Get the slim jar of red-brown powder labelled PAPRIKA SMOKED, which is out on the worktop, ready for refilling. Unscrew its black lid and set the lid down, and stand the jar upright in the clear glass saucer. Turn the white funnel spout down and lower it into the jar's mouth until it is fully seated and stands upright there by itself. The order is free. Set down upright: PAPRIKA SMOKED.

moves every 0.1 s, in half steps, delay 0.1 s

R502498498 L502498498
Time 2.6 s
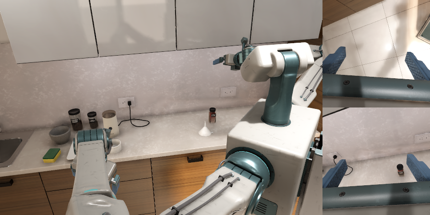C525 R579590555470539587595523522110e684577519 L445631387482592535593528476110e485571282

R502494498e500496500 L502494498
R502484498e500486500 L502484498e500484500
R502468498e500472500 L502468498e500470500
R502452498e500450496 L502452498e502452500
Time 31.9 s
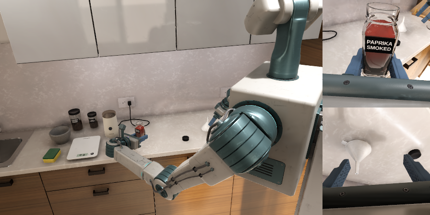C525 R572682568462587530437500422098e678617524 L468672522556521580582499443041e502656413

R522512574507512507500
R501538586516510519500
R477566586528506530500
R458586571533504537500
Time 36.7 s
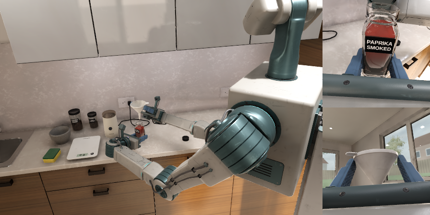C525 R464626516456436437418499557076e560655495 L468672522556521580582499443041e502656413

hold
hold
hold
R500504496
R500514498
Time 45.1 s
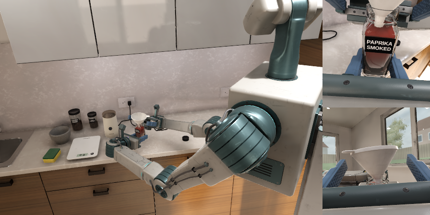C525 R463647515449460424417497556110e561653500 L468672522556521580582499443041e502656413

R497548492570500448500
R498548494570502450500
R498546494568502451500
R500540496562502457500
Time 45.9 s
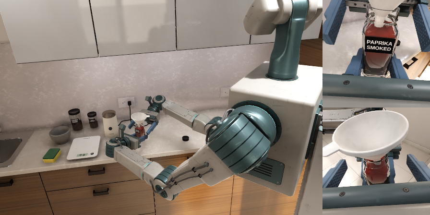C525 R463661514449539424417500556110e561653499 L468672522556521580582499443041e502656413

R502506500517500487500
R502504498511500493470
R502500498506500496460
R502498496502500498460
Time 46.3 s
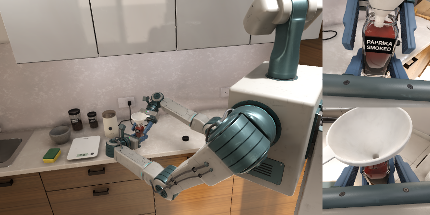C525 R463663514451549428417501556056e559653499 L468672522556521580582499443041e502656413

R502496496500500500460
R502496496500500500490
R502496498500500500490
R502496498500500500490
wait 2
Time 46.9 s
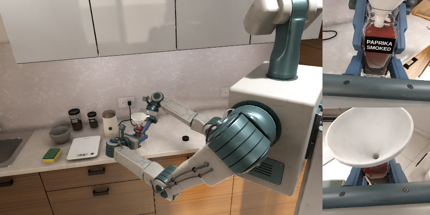C525 R463663514451550428417500556042e560653498 L468672522555521581582499443041e502656413

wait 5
R500498496500498500500
hold
hold
L502496496502502502500
hold
hold
hold
L502496498500502500534
hold
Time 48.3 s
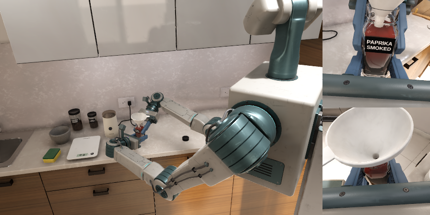C525 R463663514451550428417500556042e560653498 L468672522555521581582500443041e502656413

hold
hold
hold
L502496496
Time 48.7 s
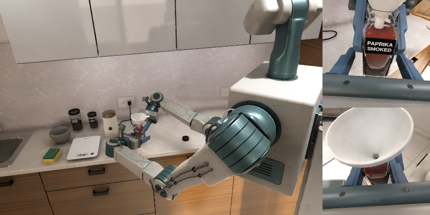C525 R463663514452550428417500556042e559653498 L468672522556521580582500443075e502656414

R502496498
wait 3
R507496507 L499496492502500500510
R515496517 L495494488
R528496530 L488492477
R543498542 L484490471
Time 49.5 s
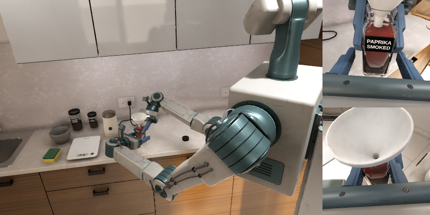C525 R464663516452550428417500556042e560653500 L467671521556520580582500443075e501656413

R564500549 L477488462
R584502553 L474486454
R608508549500502500500 L468484449
R629512543 L468484447
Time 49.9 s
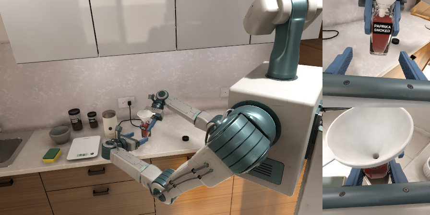C525 R474663524452550428417500556042e570655506 L463670515556520580582500443085e499658408

R645514538 L470484451
R654516535 L475486458
R656516533500500500500 L482488468500500500500
R658516533 L486492477
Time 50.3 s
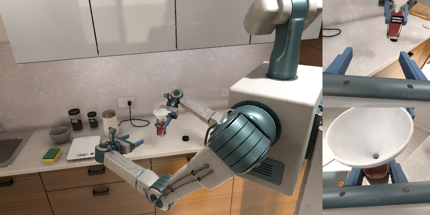C525 R496666531451550429418500557042e592661511 L458668508556520580582500443085e496659404

R658516533500502500500 L491494485
R658516533
R658516531
R656514531
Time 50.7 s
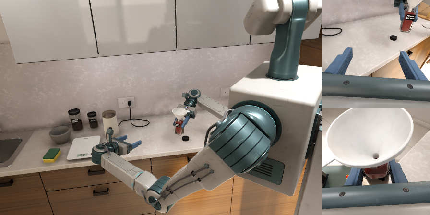C525 R522670537450550429418500558042e618660516 L457668506556520580582500443085e496659403

R656514531500500500500
R656512533500502500500
R656510533
R658510533
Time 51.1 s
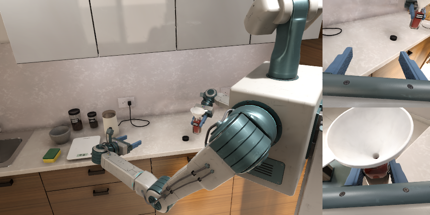C525 R547672542449550430419500558042e645650520 L457668506556520580582500443085e495659403

R658510531
R658508533500502500500
R658506533
R658506533
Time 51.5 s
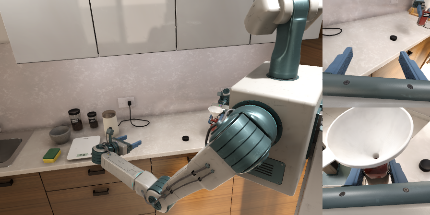C525 R573675548448549430419500559042e667632523 L457668506556520580582500443085e495659403

R656506533
R656506531500502498500
R654506531
R650508530
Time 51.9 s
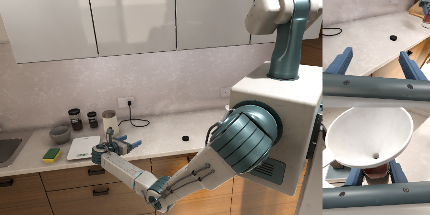C525 R598676554448549430420500560042e679610526 L457668506556520580582500443085e495659403

R636512527
R622516524502500500500
R601520516
R583524513
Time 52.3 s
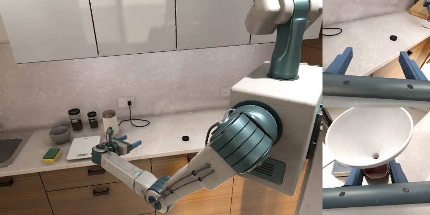C525 R622680560447550431421500561042e681602528 L457668506556520580582500443085e495659403

R560522507
R542520503
hold
R510504497
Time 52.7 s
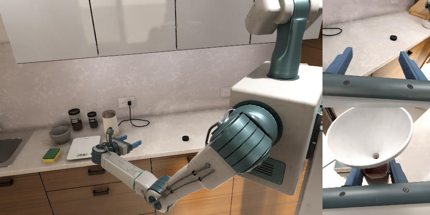C525 R630683561447550431420500561042e681607525 L457668506556521580582500443085e495659403

hold
hold
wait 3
R498494496
hold
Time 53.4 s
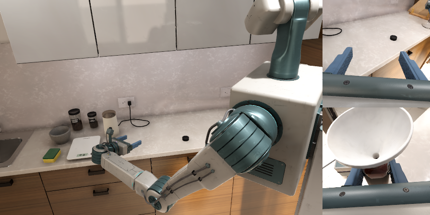C525 R630684561447550431420500561042e681607525 L457668506556521580582500443085e495659403

hold
hold
hold
R500502494
R501510492
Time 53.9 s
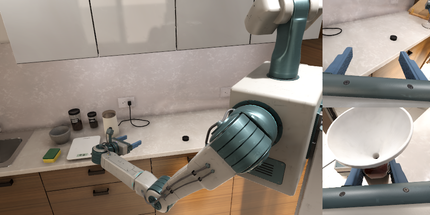C525 R630684561448550431420500560042e681608525 L457668506556520580582500443085e495659403

R501524490
R501532490
R501534492
R500528494
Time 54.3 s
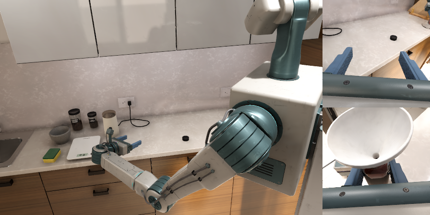C525 R630690560447550431420500561042e680614523 L457668506556521580582500443085e495659403

R500522496
R498516494
hold
R500502496500500500540
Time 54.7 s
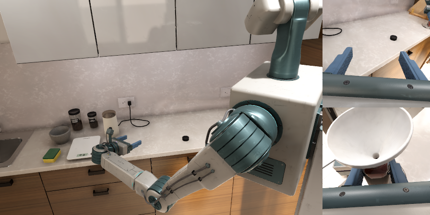C525 R630693560448550431420500561042e679619522 L457668506556521580582500443085e495659403

R500498496500500500540
R500498496500500500540
R500498496500500500540
R500496498500500500521
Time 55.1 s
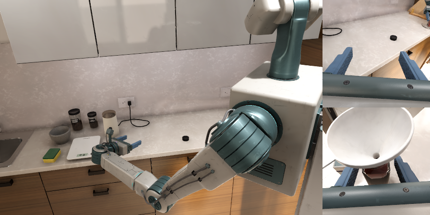C525 R630693560448550431420500561082e678619522 L457668506556520580582500443085e495659403

hold
hold
hold
hold
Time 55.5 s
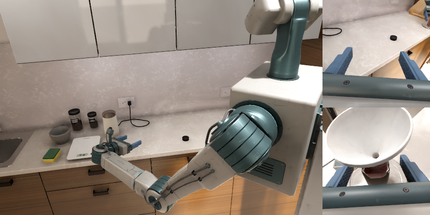C525 R630693560448550431420500561086e678620522 L457668506556520580582500443085e495659403

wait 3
R507488507500500500520
R516478521
R528460544502500498500
R539444567506500496500
R549428590517500487500
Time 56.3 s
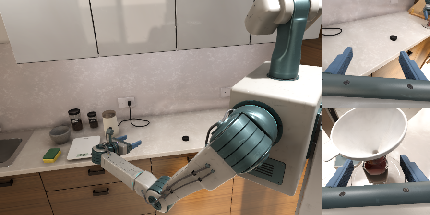C525 R633689565448550431420500561089e676618524 L457668506556520580582500443085e495659403

R556418605528500480500
R556416605534500475500
R550424596536498473500
R540438573532498477500
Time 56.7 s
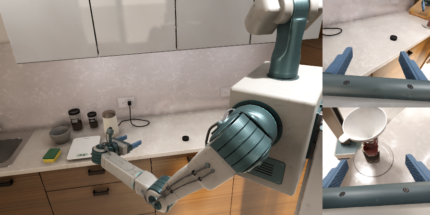C525 R641677582454565439420500561106e674608531 L457668506556521580582500443085e495659403

R530454553524498482500
R518472530515500489500
hold
R502492500
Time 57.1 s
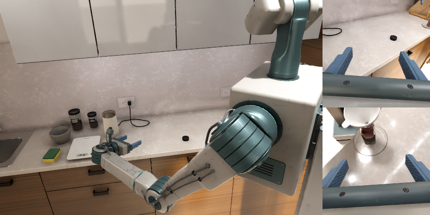C525 R646671591461576448420500560106e674601533 L457668506556520580582500443085e495659403

hold
hold
hold
hold
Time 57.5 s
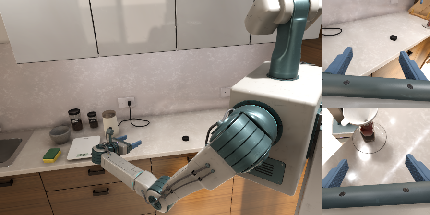C525 R646671591461576448420500560106e675601533 L457668506556520580582500443085e495659403

hold
hold
hold
hold
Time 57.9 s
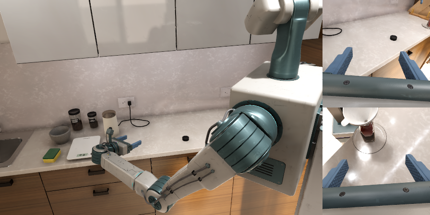C525 R646671591461576448420500560106e674601533 L457668506556520580582500443085e495659403

hold
hold
hold
hold
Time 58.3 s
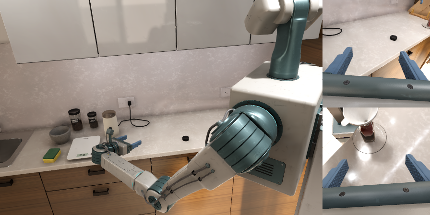C525 R646671591461576448420500560106e674601533 L457668506556520580582500443085e495659403

done
